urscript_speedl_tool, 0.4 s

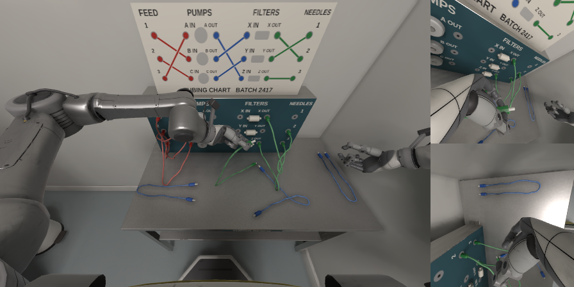R 497 431 373, -74 20 64, 26 97 -1, 16, tips 16 28 122, 18 74 124, 7 47 80, -11 43 71. L 114 355 333, 88 37 -30, -9 -50 -86, 1, tips 18 -38 122, 19 -63 124, 7 -48 68, -11 -47 60. Base. Head 0 46. Camera 683, 0 72 69, 100 0 0

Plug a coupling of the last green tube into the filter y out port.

speedl(in_tool([0.000, 0.000, 0.000, 0.00, 0.00, 0.00]), a=5) # right
rq_move(214) # right
set_thumb([0.000, 0.000, 0.000]) # right
set_index([0.000, 0.000, 0.000]) # right
set_middle([0.000, 0.000, 0.000]) # right
set_ring([0.000, 0.000, 0.000]) # right
speedl(in_tool([0.107, 0.180, -0.134, -0.13, 0.55, -0.59]), a=5) # left
rq_move(254) # left
set_thumb([0.000, 0.000, 0.000]) # left
set_index([0.000, 0.000, 0.000]) # left
set_middle([0.000, 0.000, 0.000]) # left
set_ring([0.000, 0.000, 0.000]) # left
set_base([0.000, 0.000, 0.000])
set_head([0.00, 0.00])
